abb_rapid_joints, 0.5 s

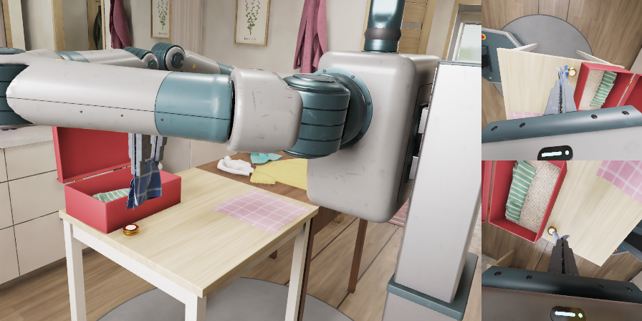R joints 85 6 -75 94 -99 100 157, 579 104 230, 7 7 -99, -95 -31 -9, 3. L joints 94 45 -88 121 88 -86 4, 549 192 219, 13 -9 -99, 95 31 9, 3. Torso joints 720. Base. Camera -165 766 534, 55 -78 -30, -80 -59 7
T_ROB_R: MoveAbsJ [84.5,6.0,-74.8,93.9,-98.9,99.7,157.4], vmax, fine, tool0;
T_ROB_R: g_MoveTo 2.5;
T_ROB_L: MoveAbsJ [93.9,45.2,-88.2,121.3,88.2,-86.2,3.9], vmax, fine, tool0;
T_ROB_L: g_MoveTo 3.2;
Set_torso [720.0];
Set_base [0.0,0.0,0.0];

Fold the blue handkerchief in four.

T_ROB_R: MoveAbsJ [84.5,5.7,-74.9,93.5,-99.0,99.6,157.3], vmax, fine, tool0;
T_ROB_R: g_MoveTo 0.0;
T_ROB_L: MoveAbsJ [93.8,45.4,-88.3,121.2,88.1,-86.1,3.4], vmax, fine, tool0;
T_ROB_L: g_MoveTo 0.0;
Set_base [-2.6,-3.6,0.1];
